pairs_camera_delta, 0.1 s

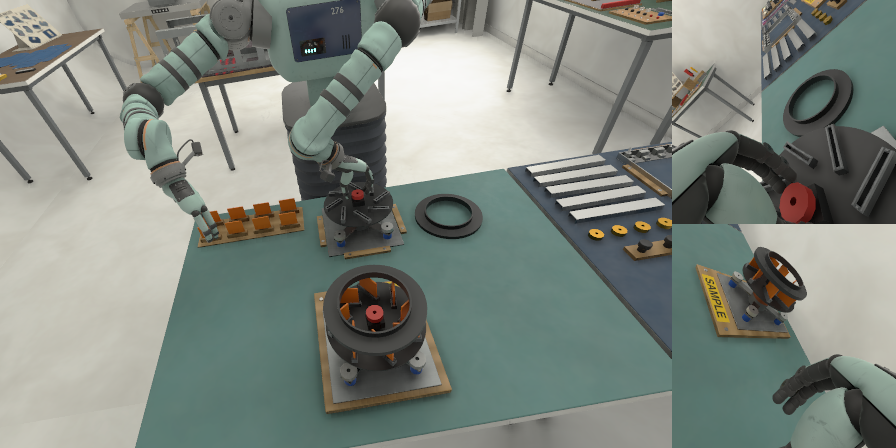R -270 11 731, 10 73 67, 60 50 -63, 42, tips 13 12 104, 20 66 105, 6 67 105. L 52 -78 865, 10 73 67, -89 37 -27, 36, tips 13 -15 105, 20 -63 105, 5 -63 105. Base. Camera 644, -10 -73 -67

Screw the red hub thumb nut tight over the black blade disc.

R: position x=+0 y=+0 z=+0 grip=-1 thumb thumb_x=+0 thumb_y=+0 thumb_z=+0 index index_x=+0 index_y=+0 index_z=+0 middle middle_x=+0 middle_y=+0 middle_z=+0 | L: position x=+0 y=+0 z=-1 rotation rx=-2.4 ry=-17.9 rz=-16.5 grip=+1 thumb thumb_x=+0 thumb_y=+0 thumb_z=+0 index index_x=+0 index_y=+0 index_z=+0 middle middle_x=+0 middle_y=+0 middle_z=+0 | base forward=+0 left=+0 turn_left=+0.0
